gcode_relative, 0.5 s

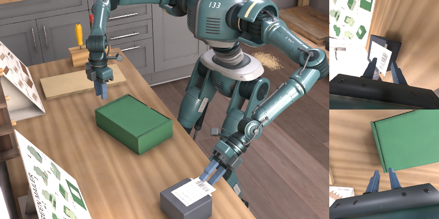R 564 -102 936, 2 0 -100, 0 100 0, 26. L 588 468 886, 81 -9 -58, -58 6 -81, 40. Base. Camera 1399 1190 1877, -55 -62 -56, -73 68 -2

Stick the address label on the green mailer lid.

T2 G91 G1 X3.9 Y-0.9 Z-2.1 A0.0 B0.0 C0.0 S0.0
